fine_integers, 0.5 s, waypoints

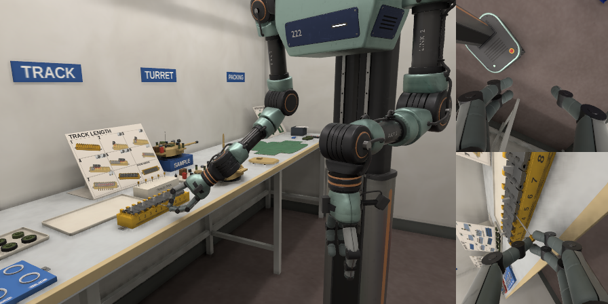R 388 -380 49, 64 -48 -61, -50 34 -80, 0, tips 0 -7 145, 12 9 146, -12 3 145. L 333 235 102, -4 0 -100, 65 76 -2, 62, tips 0 40 146, 12 -39 147, -12 -39 147. Base. Camera 861 568 441, -59 -78 -20, -80 61 -3
38820,-38021,4941,-11526,22345,-11212,0,0,-731,14464,1152,894,14618,-1152,267,14465,33326,23502,10247,-10737,-29099,150,6153,0,3989,14578,1152,-3892,14686,-1151,-3856,14691,0,0,0

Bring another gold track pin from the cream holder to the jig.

39070,-38728,4855,-11532,22329,-11231,0,0,-182,14184,1152,41,14253,-1151,89,14383,33350,23478,10243,-10738,-29099,158,6126,0,3985,14584,1152,-3808,14681,-1152,-3847,14698,4,-8,-4
